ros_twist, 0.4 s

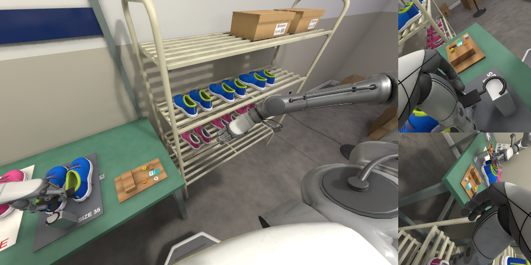R 464 -316 157, 44 8 -90, -16 99 1, 70, tips 12 8 134, 25 94 136, 6 94 136, -11 94 131. L 466 398 96, -7 -8 -99, -19 98 -7, 19, tips 16 -26 122, 17 -75 123, 7 -47 79, -11 -44 70. Base. Camera 129 -30 621, 65 -26 -72, -38 -93 0

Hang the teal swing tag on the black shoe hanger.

right_twist: {linear: {x: 0.000, y: 0.000, z: 0.000}, angular: {x: 0.00, y: 0.00, z: 0.00}}
right_gripper: {position: 0.070}
right_thumb: {thumb_x: 0.000, thumb_y: 0.000, thumb_z: 0.000}
right_index: {index_x: 0.000, index_y: 0.000, index_z: 0.000}
right_middle: {middle_x: 0.000, middle_y: 0.000, middle_z: 0.000}
right_ring: {ring_x: 0.000, ring_y: 0.000, ring_z: 0.000}
left_twist: {linear: {x: 0.001, y: -0.004, z: 0.048}, angular: {x: 0.00, y: 0.00, z: -0.02}}
left_gripper: {position: 0.021}
left_thumb: {thumb_x: 0.000, thumb_y: 0.003, thumb_z: 0.000}
left_index: {index_x: 0.000, index_y: -0.005, index_z: 0.000}
left_middle: {middle_x: 0.000, middle_y: 0.001, middle_z: 0.003}
left_ring: {ring_x: 0.000, ring_y: 0.000, ring_z: 0.002}
cmd_vel: {linear: {x: 0.000, y: 0.000}, angular: {z: 0.000}}
